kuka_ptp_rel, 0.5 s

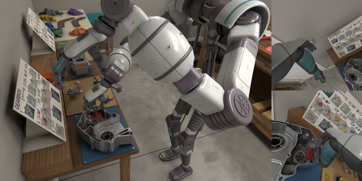R joints 52 25 -65 101 14 -81 64, 681 11 96, 7 -2 -100, 100 0 7, 6, tips 25 37 133, 29 70 136, 9 56 79. L joints 75 46 -36 101 54 -100 33, 730 302 521, 0 0 -100, -100 0 0, 119, tips 22 14 152, 30 -130 154, 6 -130 154. Torso joints 568. Base. Camera 773 870 895, -29 -74 -61, -94 35 3

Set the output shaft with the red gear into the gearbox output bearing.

R: PTP_REL {A1 -0.08, A2 -0.07, A3 -0.03, A4 -0.16, A5 -0.13, A6 0.14, A7 0.02}
R: GRIP(0.0)
L: PTP_REL {A1 0.08, A2 -0.06, A3 -0.02, A4 -0.11, A5 -0.03, A6 0.01, A7 -0.05}
